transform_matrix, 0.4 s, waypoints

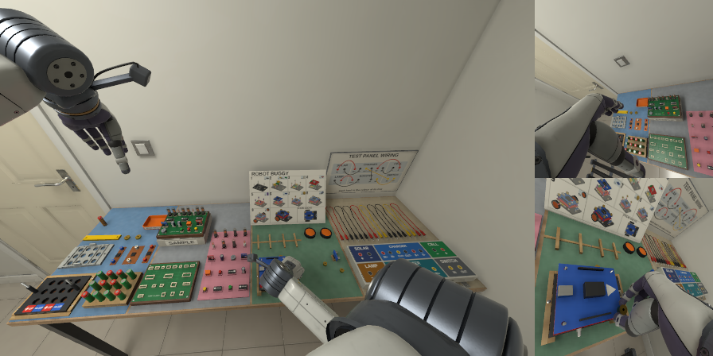R 347 -313 91, -1 0 -100, 32 -95 0, 5, tips 15 32 124, 17 61 125, 7 44 67, -10 40 60, -21 39 54. L 616 -6 588, 0 0 -100, -100 0 0, 96, tips 15 12 123, 21 -106 124, 4 -106 125, -13 -107 122, -28 -104 102. Base. Camera 123 -51 787, 65 -50 -57, -60 -80 0
right matrix: 0.948 0.319 -0.005 0.347 0.319 -0.948 -0.001 -0.313 -0.005 -0.001 -1.000 0.091; gripper: 0.005; thumb: 0.015 0.032 0.124; index: 0.017 0.061 0.125; middle: 0.007 0.044 0.067; ring: -0.010 0.040 0.060; little: -0.021 0.039 0.054
left matrix: 0.001 -1.000 -0.003 0.616 -1.000 -0.001 -0.002 -0.006 0.002 0.003 -1.000 0.588; gripper: 0.096; thumb: 0.015 0.012 0.123; index: 0.021 -0.106 0.124; middle: 0.004 -0.106 0.125; ring: -0.013 -0.107 0.122; little: -0.028 -0.104 0.102
base: 0.000 0.000 0.000

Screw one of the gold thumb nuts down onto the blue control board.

right matrix: 0.295 0.955 -0.004 0.345 0.955 -0.295 0.003 -0.314 0.002 -0.005 -1.000 0.092; gripper: 0.009; thumb: 0.015 0.029 0.124; index: 0.016 0.062 0.124; middle: 0.007 0.044 0.069; ring: -0.010 0.040 0.061
left matrix: 0.001 -1.000 -0.001 0.613 -1.000 -0.001 -0.001 -0.008 0.001 0.001 -1.000 0.589
